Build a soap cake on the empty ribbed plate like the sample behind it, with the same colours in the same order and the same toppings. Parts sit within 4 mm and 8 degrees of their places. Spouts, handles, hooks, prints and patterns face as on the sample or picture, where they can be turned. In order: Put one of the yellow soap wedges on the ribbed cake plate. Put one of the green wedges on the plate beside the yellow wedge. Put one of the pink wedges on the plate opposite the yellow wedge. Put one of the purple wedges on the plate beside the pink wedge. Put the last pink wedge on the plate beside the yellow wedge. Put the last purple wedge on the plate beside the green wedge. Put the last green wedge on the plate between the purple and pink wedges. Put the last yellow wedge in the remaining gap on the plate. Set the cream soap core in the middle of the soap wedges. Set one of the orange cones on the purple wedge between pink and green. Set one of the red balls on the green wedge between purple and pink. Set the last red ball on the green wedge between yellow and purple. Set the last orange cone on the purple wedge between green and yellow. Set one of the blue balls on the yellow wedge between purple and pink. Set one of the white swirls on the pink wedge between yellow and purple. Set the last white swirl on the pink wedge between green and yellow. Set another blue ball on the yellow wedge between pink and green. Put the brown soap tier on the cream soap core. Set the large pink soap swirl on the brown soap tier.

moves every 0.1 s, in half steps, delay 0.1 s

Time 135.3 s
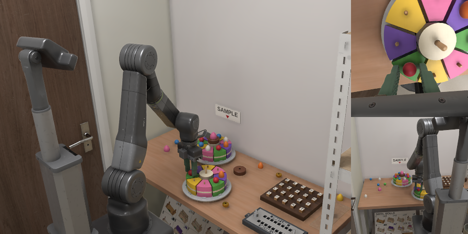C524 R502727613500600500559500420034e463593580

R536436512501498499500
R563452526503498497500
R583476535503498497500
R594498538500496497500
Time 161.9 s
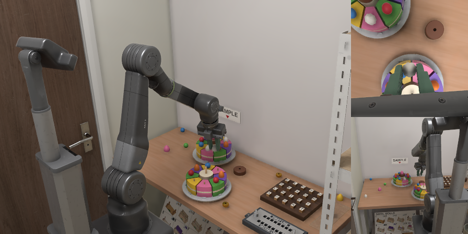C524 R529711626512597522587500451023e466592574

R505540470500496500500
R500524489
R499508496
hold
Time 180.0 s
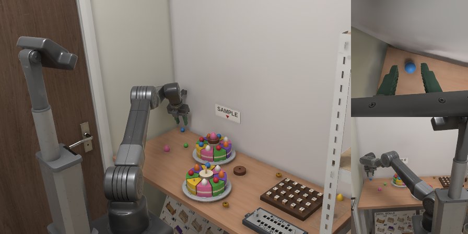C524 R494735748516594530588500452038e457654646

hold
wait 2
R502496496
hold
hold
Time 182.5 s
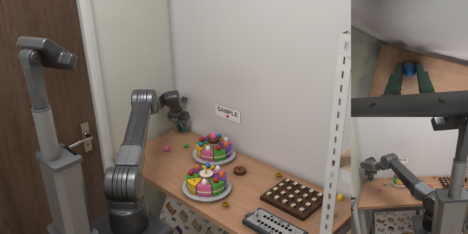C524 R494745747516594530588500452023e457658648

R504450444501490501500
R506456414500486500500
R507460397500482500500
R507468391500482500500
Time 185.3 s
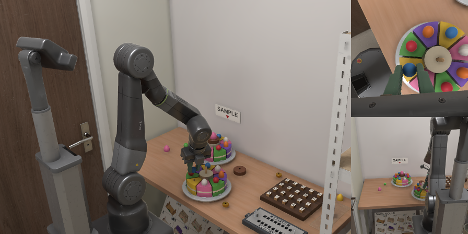C524 R504719601487594532593500537023e461588561

R500500500
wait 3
R499500501
R499502501
hold
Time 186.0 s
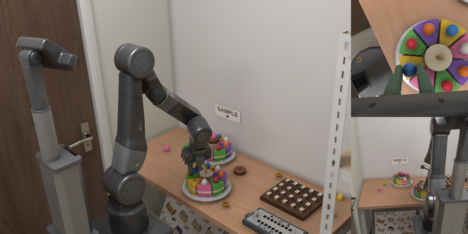C524 R504719601487594532593500537023e462588561

hold
hold
R500514500
R499530501
R499536501
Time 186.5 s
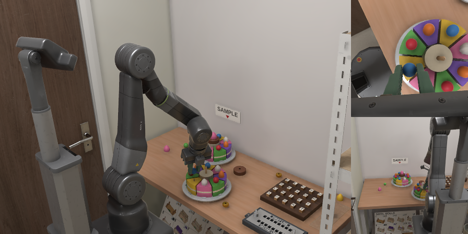C524 R504721601487594532593500537023e463588562

R499530499
R499522499
R499518499
R500516500
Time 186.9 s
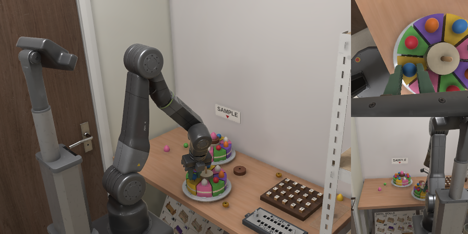C524 R504727601487594532593500537023e468591567

R500516500
hold
R499506499
hold
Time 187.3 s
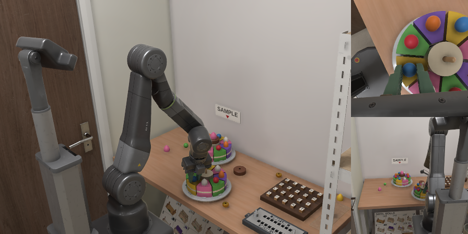C524 R504729601487594532593500537023e471591568

hold
R500504500
R500502500500500500510
hold
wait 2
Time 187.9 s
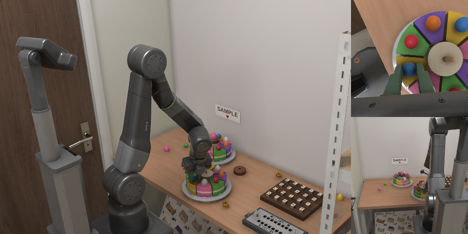C524 R504729601487594532593500537023e471591568

hold
hold
R499498499
hold
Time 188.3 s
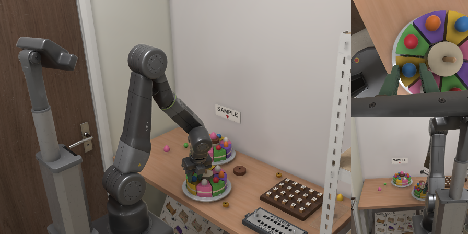C524 R504730601487594532593500537033e471592568

hold
hold
R500476500
R504450504500500500536
R519432515
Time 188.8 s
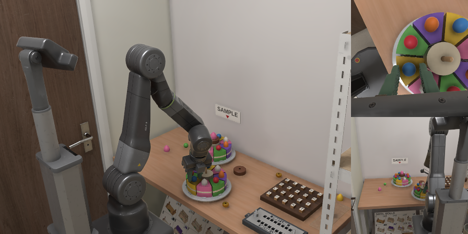C524 R505726601487594532593500537033e469591567

R539430529
R562446548499500499500
R579470560494502497500
R590494566490506496500
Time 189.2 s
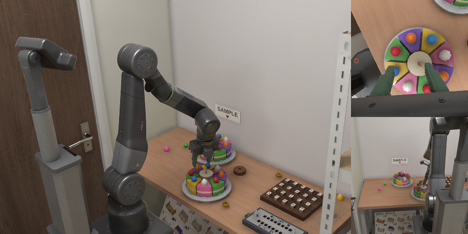C524 R515714609488594531593500537063e464589563

R593510563485508495500
R589524562482510492500
R588534560482510492500
R583542559482510492500
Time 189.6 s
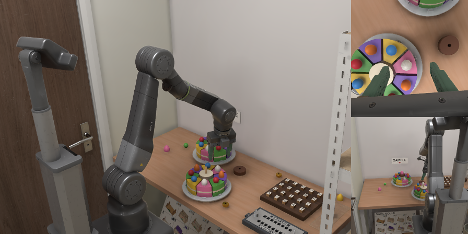C524 R534717622493598520595501531069e476595576

R582550554482510492500
R574558549482510492500
R564562541483510494500
R543558528486508494500
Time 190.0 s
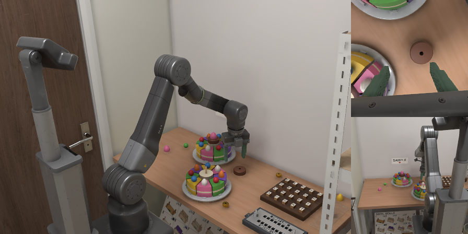C524 R552728634498600506597501524069e490608592

R522548515490506496500
R507526504
R501508499
R497500497500500500500
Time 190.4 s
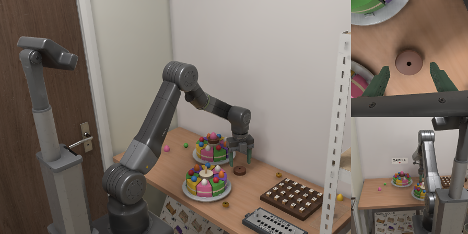C524 R557736637500600500598500520069e496617600

hold
hold
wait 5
R499520499
R499540499
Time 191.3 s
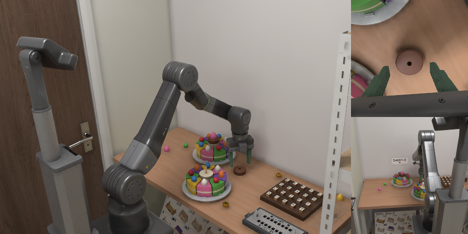C524 R556737637500600500598500520069e497617600

R499546499
R499534499
R497518497
hold
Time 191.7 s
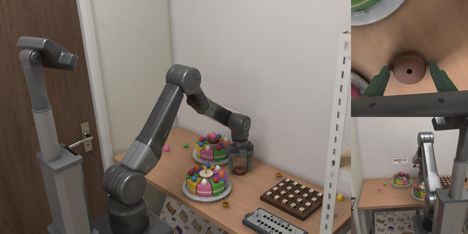C524 R556745637500600500598500520069e499621603

hold
R500498500500500500460
R500498500500500500460
R499500499500500500460
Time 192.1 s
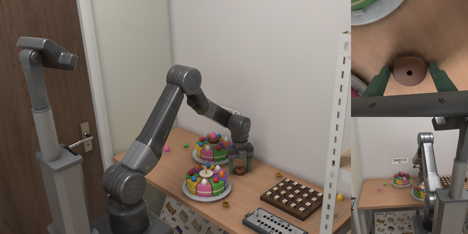C524 R556746637500600500598500520069e500621603

hold
R499498499500500500460
R499498499500500500490
R499498499500500500490
R497498500500500500490
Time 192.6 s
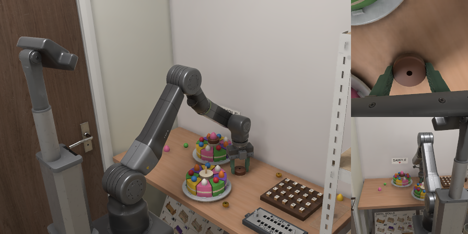C524 R556746636500600500598500520054e500622603

hold
hold
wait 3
R499476499
R496452496
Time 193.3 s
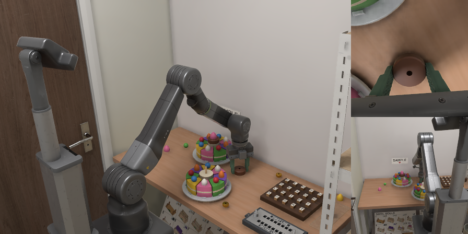C524 R556746637500600500598500520054e500621603

R486426488
R474414481
R458412471
R446420460
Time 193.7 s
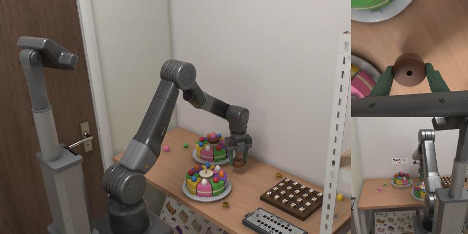C524 R553732635500600500598500520054e493613597

R432432452
R424444446
R419456441
R417466441
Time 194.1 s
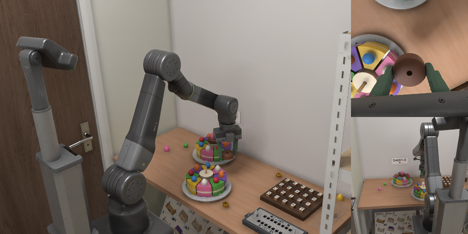C524 R540717625500600500598500520054e480600586

R417480441
R422494444
R440508457
R460516472
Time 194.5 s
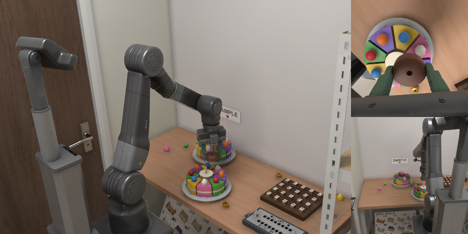C524 R522713613500600500598500520054e467592574

R481514485
hold
hold
hold
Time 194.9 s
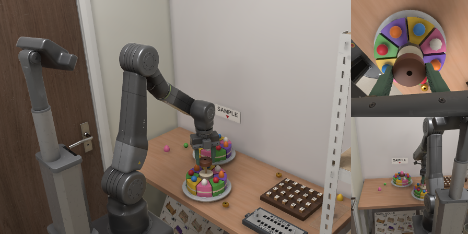C524 R517716609500600500598500520054e464591572

R500510500
R500522497
R500526497
R499524499
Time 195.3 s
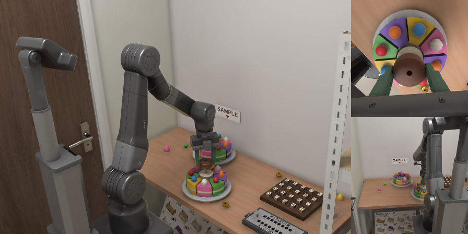C524 R517718609500600500598500520054e466591574

R500528500
R499536499
R499536499
R499526499
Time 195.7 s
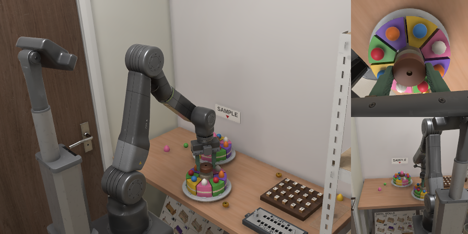C524 R517724609500600500598500520054e469593577

R499514499
hold
R499504499
hold
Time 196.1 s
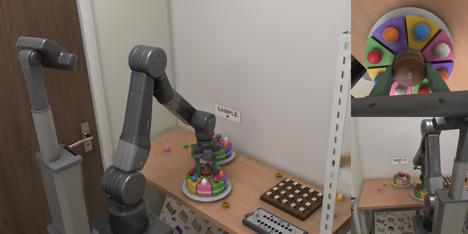C524 R517727609500600500598500520054e471594579

hold
R499502499
R499500499500500500511
hold
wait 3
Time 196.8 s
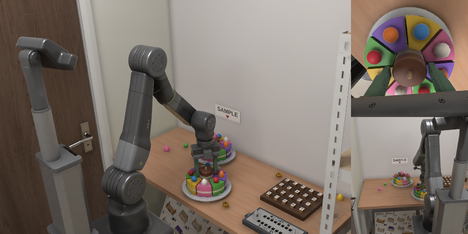C524 R517727609500600500598500520065e471594579

hold
R499476499
R499452499500500500480
R499430499
R497422503500502500500
R490436518500508500500
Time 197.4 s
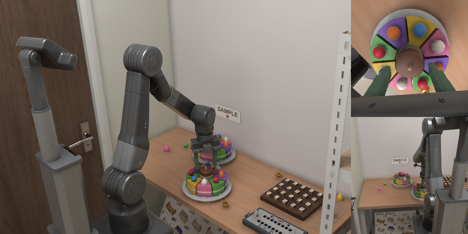C524 R517718609500600500598500520059e466592574

R479460539500516500500
R466484566500524500500
R455498584500528500500
R451510594500530500500
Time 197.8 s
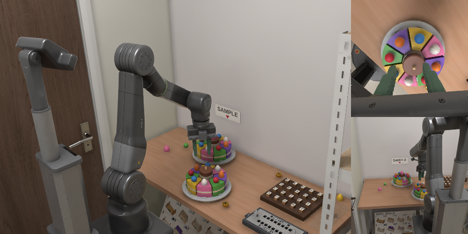C524 R513709617500600500600500509045e460590571

R451516594500530500500
R451522594501532501500
R450524592501532501500
R450526592501532501500
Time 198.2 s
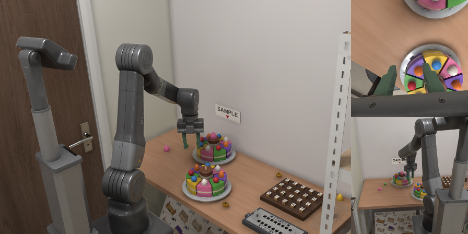C524 R503712638500600500599500486045e459593583

R451526591501530499500
R452528592501530499500
R451528591501532501500
R453530589501532501500
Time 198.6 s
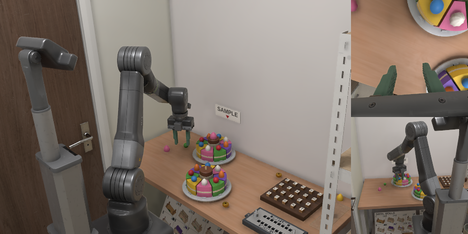C524 R493718658501600499593499464045e457599597

R454532588503532500500
R454534588503532500500
R454536588501530501500
R455538584500530500500
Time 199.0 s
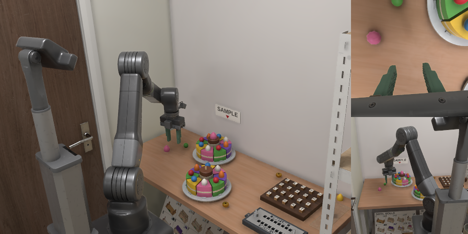C524 R483725678500600500582500443045e454608611

R460538574500528500500
R469534554503522500500
R481530535503516500500
R491516517
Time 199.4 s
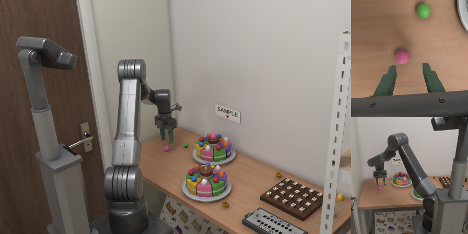C524 R474733694500600499569499428045e450619624

hold
hold
hold
hold
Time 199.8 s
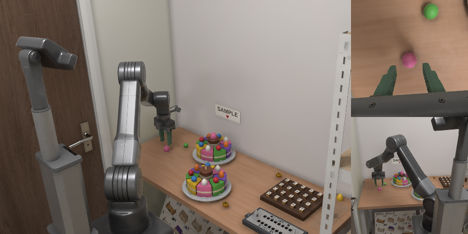C524 R473736696500600500567500425045e450621626

hold
hold
R502498496
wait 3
R500512500
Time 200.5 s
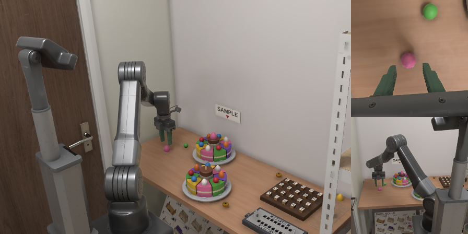C524 R473736696500600500567500425045e450621626

R499528501500502500500
R500538500
R500538497
R500530497
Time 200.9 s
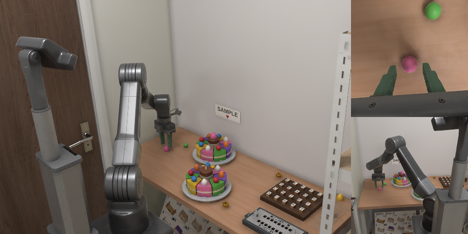C524 R473741697500600500566500425045e450624628

R500522497
R499510499
hold
hold
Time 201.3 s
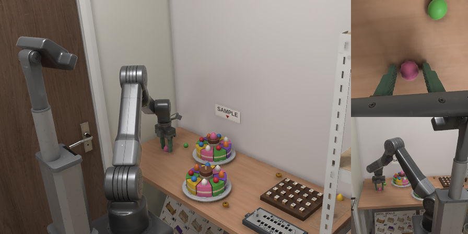C524 R473746697500600500566500425045e451626631

R500498497500500500460
R500498497500500500460
R500498497500500500460
hold
R500498497501500501467
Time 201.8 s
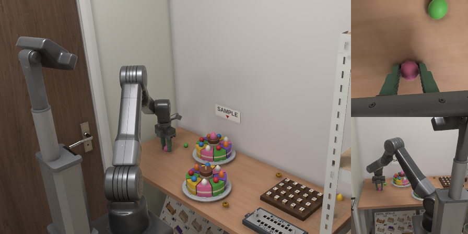C524 R473746697500600500566500425029e450626631

hold
hold
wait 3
R503476492
R509454480500502500500
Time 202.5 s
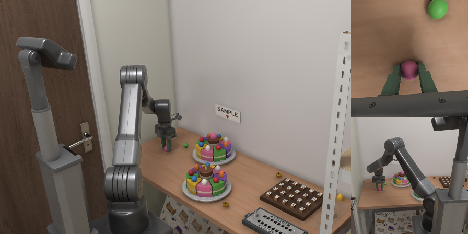C524 R473746697500600500566500425029e451626631

R521440455500506500500
R534440432500508500500
R543444415500508500500
R546450409499508499500
